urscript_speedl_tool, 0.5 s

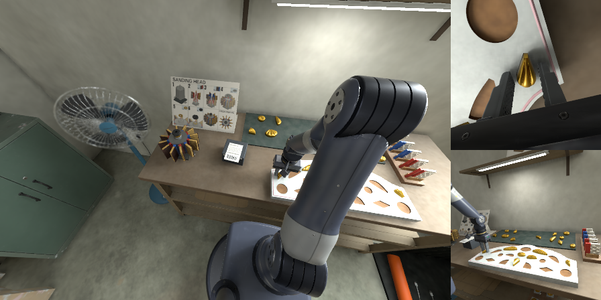R 274 664 365, 0 100 -1, -97 0 25, 33. Base. Camera 707, 0 79 61, 100 0 0

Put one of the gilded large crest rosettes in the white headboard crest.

speedl(in_tool([-0.062, 0.019, -0.083, 0.03, -0.11, -0.43]), a=5)
rq_move(179)
set_base([0.000, 0.000, 0.000])
